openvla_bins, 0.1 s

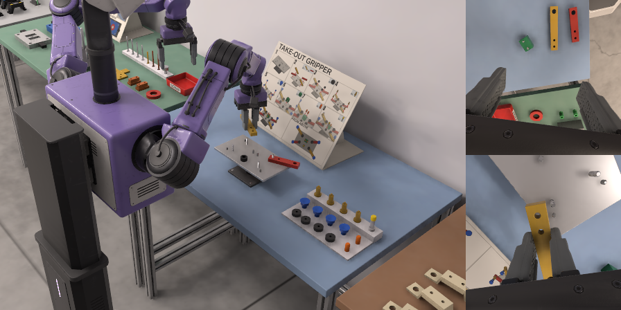R 55 -98 1879, -1 83 56, -96 14 -22, 21. L -178 -301 1883, -1 83 56, -95 17 -28, 94. Base. Camera 1938, 1 -83 -56

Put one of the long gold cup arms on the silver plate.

128 128 128 128 128 128 1 128 128 128 128 128 128 255 128 128 128
